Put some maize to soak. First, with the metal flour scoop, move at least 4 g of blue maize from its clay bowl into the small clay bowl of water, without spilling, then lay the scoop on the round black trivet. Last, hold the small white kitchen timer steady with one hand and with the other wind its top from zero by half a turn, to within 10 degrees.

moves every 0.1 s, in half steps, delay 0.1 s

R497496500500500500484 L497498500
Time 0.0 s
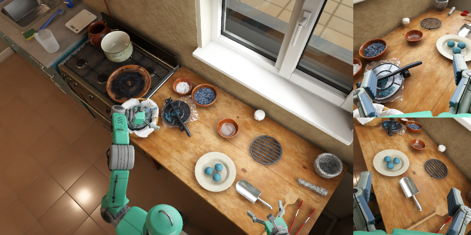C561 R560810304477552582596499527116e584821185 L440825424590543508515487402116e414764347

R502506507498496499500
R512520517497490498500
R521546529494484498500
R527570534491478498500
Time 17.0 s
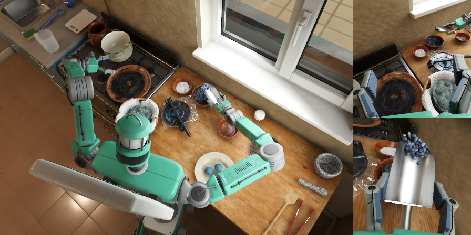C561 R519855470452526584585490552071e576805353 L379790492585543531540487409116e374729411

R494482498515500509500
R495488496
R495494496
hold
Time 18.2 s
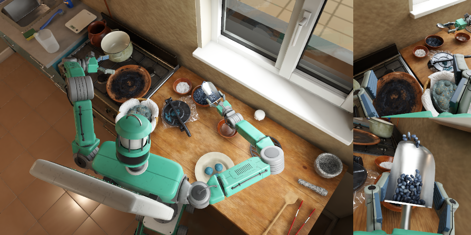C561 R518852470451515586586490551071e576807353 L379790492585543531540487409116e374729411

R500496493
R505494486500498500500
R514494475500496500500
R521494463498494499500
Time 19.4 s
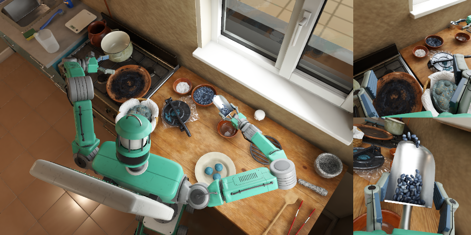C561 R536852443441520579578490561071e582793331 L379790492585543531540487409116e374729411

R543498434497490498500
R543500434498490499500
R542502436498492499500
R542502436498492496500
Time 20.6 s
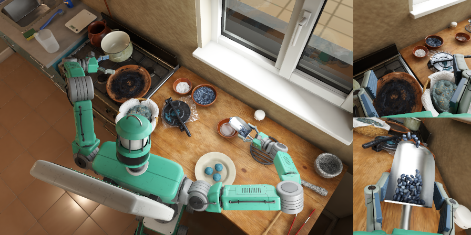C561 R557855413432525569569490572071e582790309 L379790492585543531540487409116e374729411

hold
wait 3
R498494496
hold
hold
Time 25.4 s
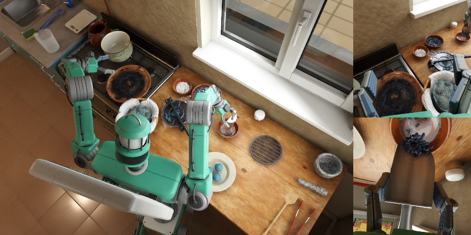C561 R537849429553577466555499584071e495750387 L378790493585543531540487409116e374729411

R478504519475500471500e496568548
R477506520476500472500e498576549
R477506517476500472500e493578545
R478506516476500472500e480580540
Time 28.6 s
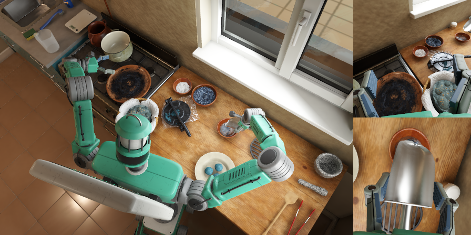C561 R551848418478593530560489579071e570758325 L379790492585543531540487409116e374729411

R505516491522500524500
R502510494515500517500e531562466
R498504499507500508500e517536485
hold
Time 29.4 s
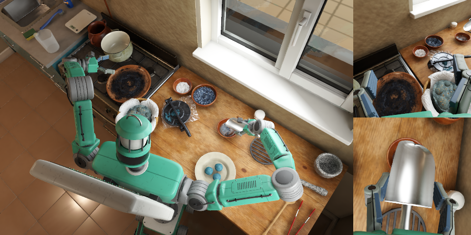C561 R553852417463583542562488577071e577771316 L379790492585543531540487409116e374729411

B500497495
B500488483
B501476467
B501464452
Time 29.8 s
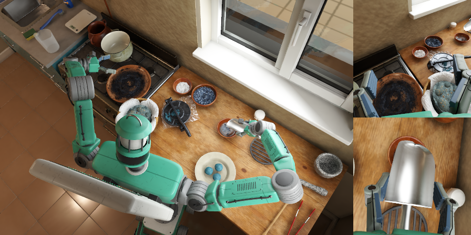C561 R556851412465583543565488575071e580771308 L384791494586543528537486408116e382729412

B500455440
R516504489 B499449431
B499446427
B499447427
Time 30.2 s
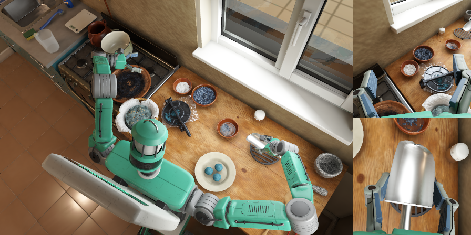C561 R582852385472583548575488565071e589773280 L425791491589543515523486404116e407729410

B499451431
B499458438
B499465449
B500475463
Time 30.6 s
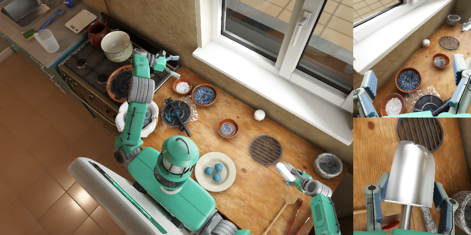C561 R612852339482583554588488547071e593771234 L482790476590544495501487401116e446729404

B500486479
hold
hold
hold
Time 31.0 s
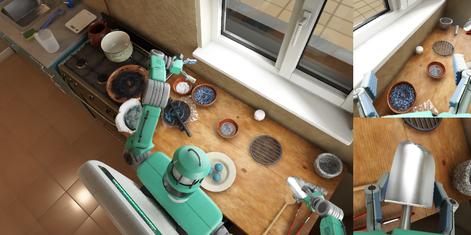C561 R615852327485583554590488542071e593770228 L493790471589544491496487401116e451729403

hold
hold
hold
hold
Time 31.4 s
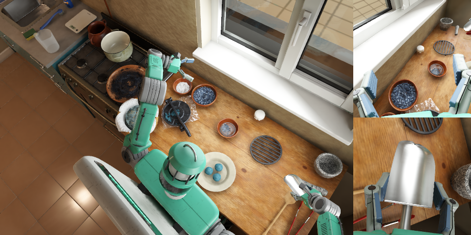C561 R614851329486583554590488542071e593771227 L491790473590543491496486401116e452729402

hold
hold
hold
R487494520502508501500 L494498501 B500500500
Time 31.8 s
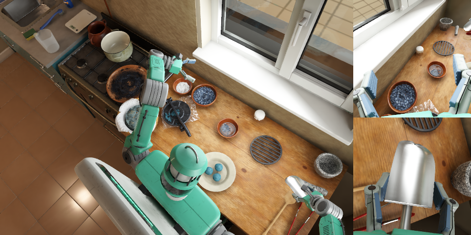C561 R615852328485583554590488542071e593771227 L493790472590544491496487401116e452729401

R477492543503516502500
R466494570504528505500 L497498500
R460498588505534506500
R455500599506538505500
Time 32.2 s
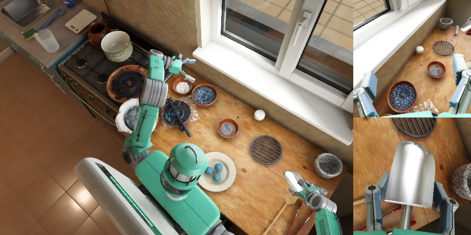C561 R611851338491582557595491528071e593761241 L493790471590543491496487401116e452729401

R453500600509540505500
R452502599509540505500
R453506597509538505500
R456508597509538505500e445468657
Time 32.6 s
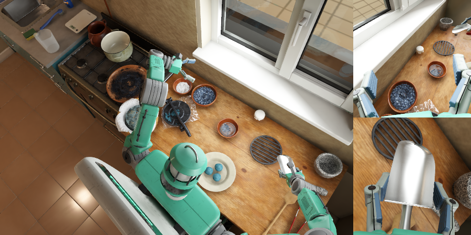C561 R602853359505578562600493501071e585746273 L493790472590543491496487401116e452729401

R456512597509540505500e445486644
R457514596510540503500e441500639
R458520594510540500500e439514632
R459530590510538500500e443530623
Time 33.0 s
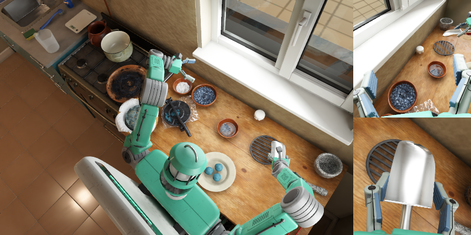C561 R593856379520575563596497473071e572745302 L492790472590543491496487401116e452729401

R464538580509536502500e450542611
R476538555509528502500e475544579
R486532527507520500500e497542546
R495518506e509528517
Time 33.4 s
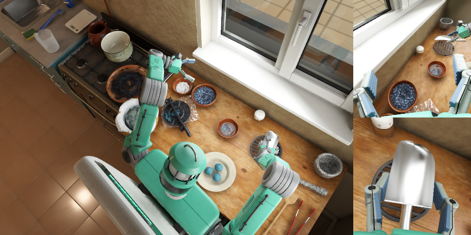C561 R587864394535571561587499451071e566753319 L492790473590543491496486401116e452729401

R500504497501504498500e505514506
R501496496e503506502
Re500504503
hold
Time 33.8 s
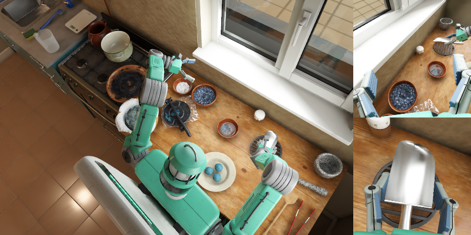C561 R587866395537571560586499448071e567754319 L492790472590543491496487401116e452729401

hold
hold
R501496496
R505498494
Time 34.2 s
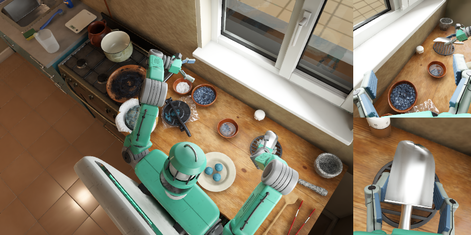C561 R587866395537571560586499448071e567754319 L492790472590543491496487401116e452729401

hold
R501498496502500501500
R500496497
hold
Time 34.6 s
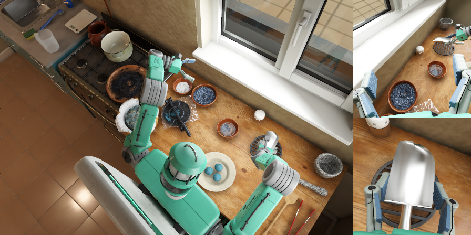C561 R587867394537570561586500448071e568755318 L492790472590543491496487401116e452729401

R500498497
R500508497
R501518496
R501526496
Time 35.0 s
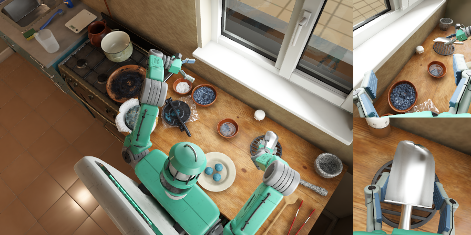C561 R587867394537570561586500448071e568755319 L492790472590543491496487401116e452729401

R501530496e509528517
R500530497e509530517
R500528497e510530513
R500522497
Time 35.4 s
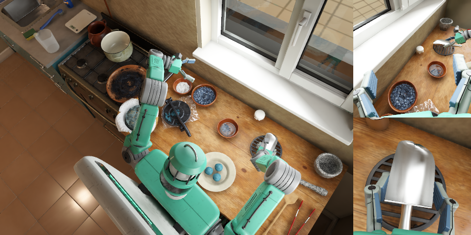C561 R588875394537570561586500448071e571762321 L492790472590543491496487401116e452729401

R501512496
R498504496
R498498496
hold
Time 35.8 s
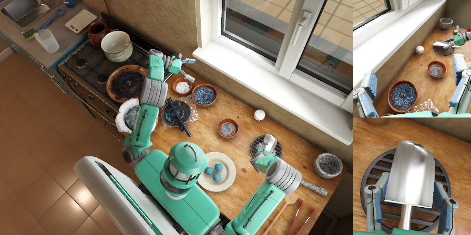C561 R587878394537570561586500448071e572764322 L492790472590543491496487401116e452729401

hold
R500498497500500500521
hold
hold
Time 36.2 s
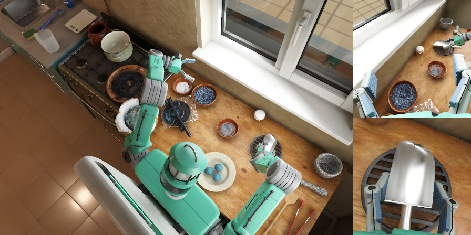C561 R587878394537570561586500448071e572764322 L492790472590543491496487401116e452729401

hold
hold
hold
hold
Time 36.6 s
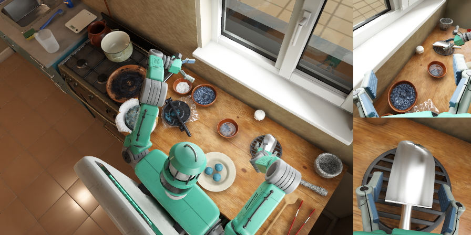C561 R587878394537570561586500448093e572764322 L492790472590543491496487401116e452729401

hold
hold
hold
R499492492 L501498486504506501464
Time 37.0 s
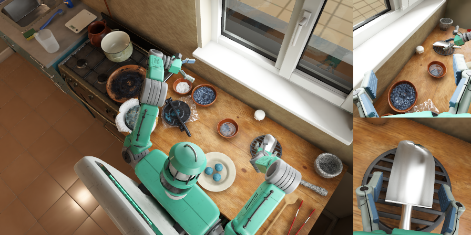C561 R587878394537570561586500448093e572764322 L492790472590543491496487401116e452729401

R495484486 L504502478509514502500
R490476480 L514508468516524502500
R485474476 L525514464520530503500
R487472475 L531516463522532504500
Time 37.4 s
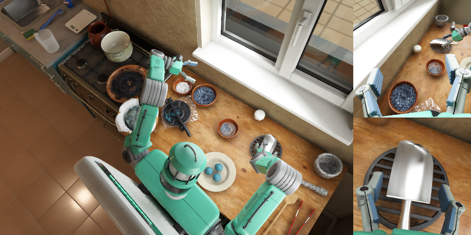C561 R586875392537570561586500448093e572760319 L494792468588545483484494401081e453729400

R487470475 L534516466520534503500e528516506
R489466479 L534516468520534503500e532518507
R489464484503498500500 L534518468522534504500
R490462493504498498500 L534518468523534503500
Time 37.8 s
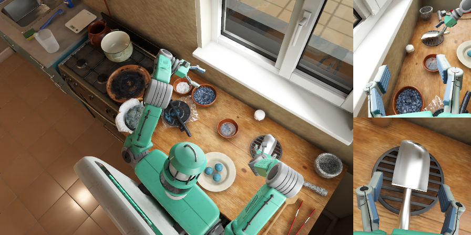C561 R583869387537570561586500448092e571754315 L501796462581551470461508408080e459732400

R492462501505498496500e486478492 L536516470522534501500
R491462511505498496500e481482498 L535516471520532503500
R492464517505498496500e484486501 L536516472520532503500
R493468522505498496500e488490503 L536518472522532504500
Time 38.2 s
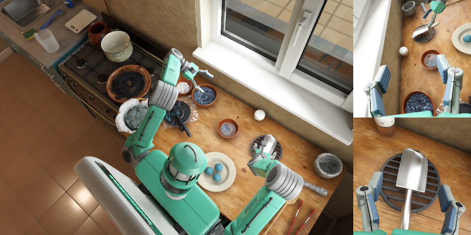C561 R582861389537567564587500450092e567750314 L509800456571558460440520423080e464735399

R495472526505498496500e488496506 L536518472522532504500e512510504
R495478529506496499500e489500511 L536518472520534503500e508508506
R493480532506496499500e490504513 L537516475522534501500e519514502
R493484532505498496500e491508515 L537518475523532503500e524518498
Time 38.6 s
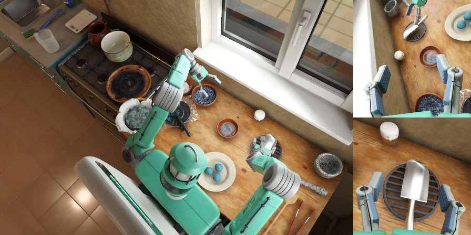C561 R581857394537565567587500451093e565748315 L516804452561565455425528440080e466736399

R494488534505498496500e494512518 L537518475522532504500e513512503
R496488535505498496500 L537516475520532503500e515512504
R495490536505498496500 L535516477520532503500e515512507
R496496535506498499500 L537520478522532504500e514514505
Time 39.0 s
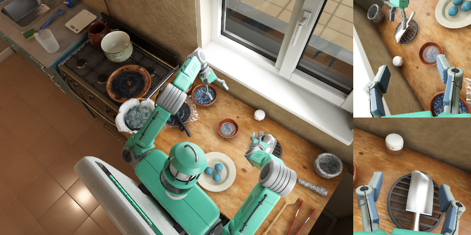C561 R580854402537561569588500453093e563749318 L524809447548574452413534465080e469738398

R498496536507496498500 L537518478523534503500e510512510
R496498535 L538518476522534501500e513516510
R496500535505498496500 L537516478520532503500e513516510
R496502535507498498500 L537518481520532503500e515518509
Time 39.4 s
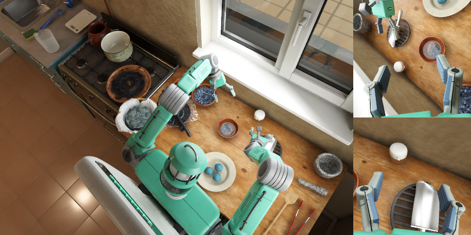C561 R579855411537558572589500455093e561754323 L533814442533583455406535496080e472740398

R496504535507498498500 L537518481523532503500e517518511
R497508533505498496500 L540518480523532503500e520522507
R497510533505496496500 L540518480520532503500e521524509
R497512533505496496500e519540517 L539518482520534503500e524528508
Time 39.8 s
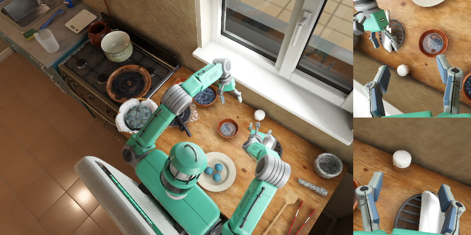C561 R579856417537555575590500456092e561757326 L540818439523589461407532520080e474742399

R498514532506498499500e529548512 L538518484522534501500e524528508
R499520527506498499500e525548514 L539520482523532503500e526530505
R501520526507498498500e515546517 L539518485523532503500e528532506
R497522523505498496500 L539518485520532503500e529536512
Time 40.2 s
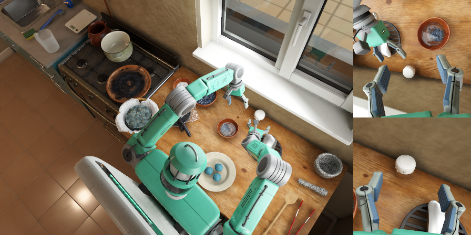C561 R578861425536551578591500458093e565767330 L549823436511596473416524549080e479748399

R497524523505498496500 L539520489520534503500e527540514
R498528519507496498500 L540520493522534501500e530542510
R498530516507496498500 L541520496522532501500e531546509
R500532510 L541520499520532503500e534552508
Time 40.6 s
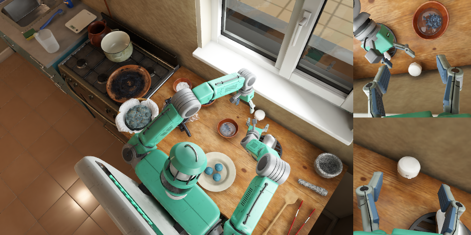C561 R578867430536547580591500459093e567776333 L558828435504599486430513571080e485755400

R498530509505498496500 L536520502520530503500e533552510
R499524504 L527514508517524501500e525542509
R499516502503498500500 L515508509512516501500
L505500504507508500500
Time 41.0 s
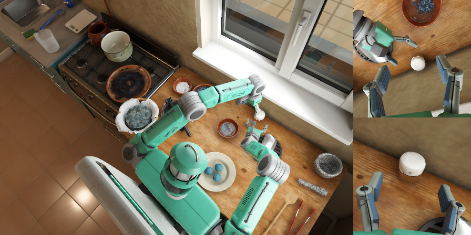C561 R579873432535545582592500461093e568783335 L566832436500600498445502584080e489762401

L498500499
hold
hold
hold
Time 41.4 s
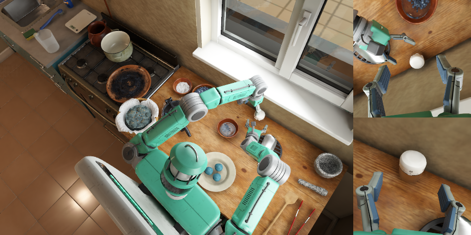C561 R578874432535544583592500461093e569783335 L566832437500600500447500585080e490762400

hold
L495494496
hold
L494494498
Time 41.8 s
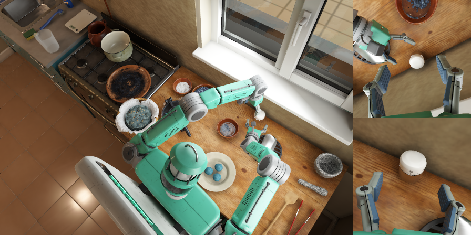C561 R579874432535544582592500461092e569783334 L566832437500600500447500585080e489762400

hold
R498498499
hold
R501502506501500498485
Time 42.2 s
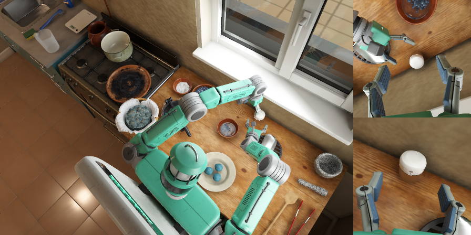C561 R579874432535544582592500461092e569783335 L566832437500600500447500585080e489761400

R505510519
R511518531
R515524539e505558509
R517526543e505568509
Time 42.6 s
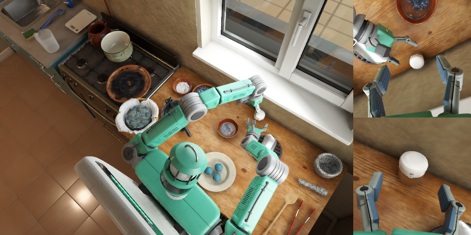C561 R580877437535544583592500461089e568790337 L566832437500600500447500585080e489761400

R518528542
R516522538
R511514529 L497496498
R505508516
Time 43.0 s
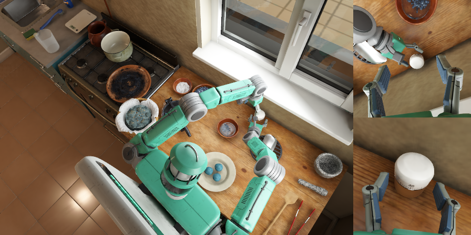C561 R584883446535544583592500461078e567801339 L566832437500600500447500585080e489761400

hold
hold
hold
hold
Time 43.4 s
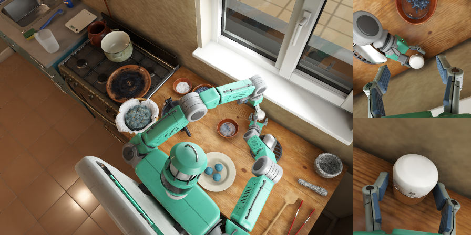C561 R585884448535544583592500461078e566802340 L566832437500600500447500585080e489761400

R498496499500500500460
R500496497500500500460
R500496497500500500460
hold
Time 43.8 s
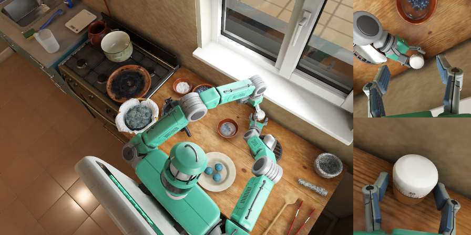C561 R585884447535544583592500461078e567802340 L566832437500600500447500585080e489761400

R498496499500500500460
R497498498500500500460
R497498498500500500490
R497498498500500500490
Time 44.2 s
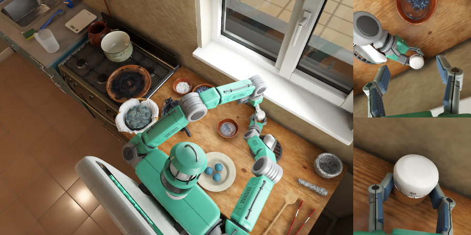C561 R585884448535544583592500461060e566802340 L566832437500600500447500585080e489761400

R497498498500500500490
hold
hold
hold
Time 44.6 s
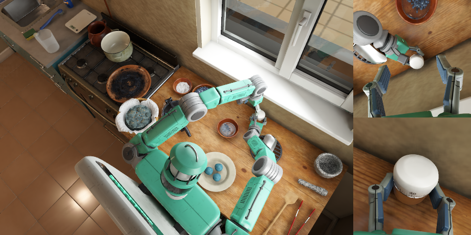C561 R585884448535544583592500461060e566802340 L566832437500600500447500585080e489761400

hold
hold
hold
hold
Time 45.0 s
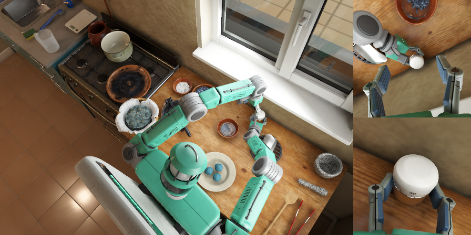C561 R585884447535544583592500461060e566802340 L566832437500600500447500585080e489761400

hold
R486498482 L504518495500500500492
R473498466 L510542493
R464498455 L519566489e523556520
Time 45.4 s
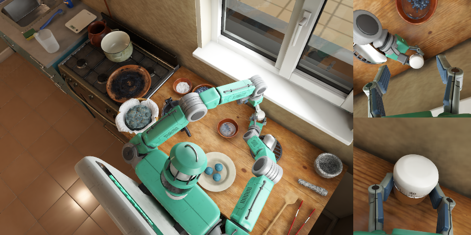C561 R583884445535544583592500461060e568800339 L566834436500600500447500585080e491764401

R461498450 L523574490e523566523
R458498450 L522580491
R459496451e502482497 L517576491
R468496460 L509572492
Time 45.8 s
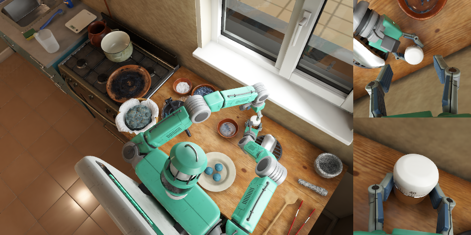C561 R575884436535544583592500461060e569795337 L571851435499600500447500585072e495776403

R478496473 L502566494
R488496486 L496560492
L493552487
L491546485e503528512
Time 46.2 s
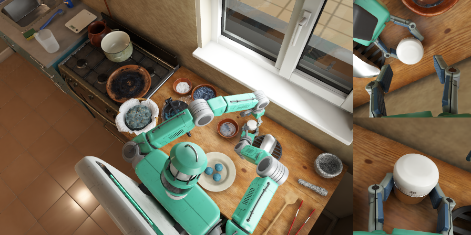C561 R571884431535544583592500461060e570793336 L572865434500600500447500585072e497782403

L493540487
L495528494
L495518496
L497506498
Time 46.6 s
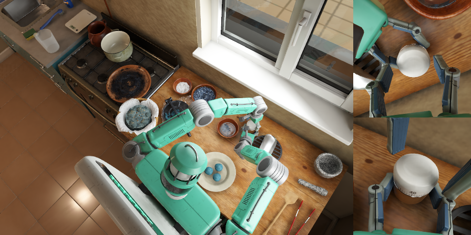C561 R571884431535544583592500461060e570793336 L572872432500600500447500585072e497784405

L497500498
hold
hold
L497498500500500500460
L498498503500500500460
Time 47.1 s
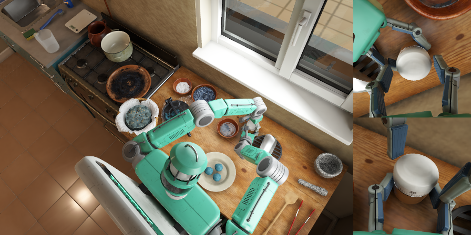C561 R571884431535544583592500461060e570793336 L572874432500600500447500585072e497785405

L498498503500500500460
hold
L497498498500500500460
L497498498500500500490
